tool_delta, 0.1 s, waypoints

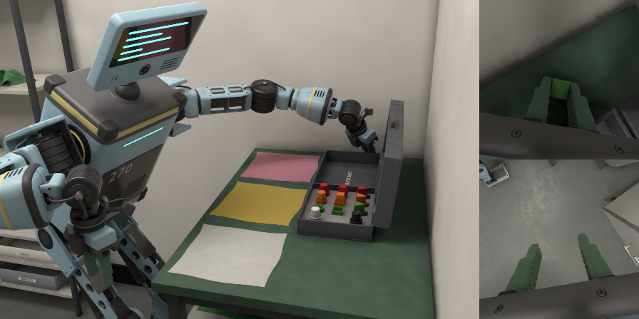R -325 602 875, 0 100 1, 73 0 -68, 48. L 454 686 1708, 45 85 27, 50 1 -86, 21. Base. Camera 718, -2 37 93, 100 5 0

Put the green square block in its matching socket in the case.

R500501500 L507499488501500499494 B500500500
